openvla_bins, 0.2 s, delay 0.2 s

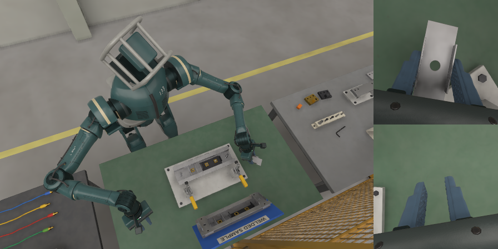R -178 435 952, 23 72 66, -79 54 -31, 25. L 367 190 1228, 44 57 70, -38 82 -43, 39. Base. Camera 2067, 3 -46 -89

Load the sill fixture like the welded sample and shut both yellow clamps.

128 128 128 128 128 128 58 110 120 121 127 142 152 68 128 128 128
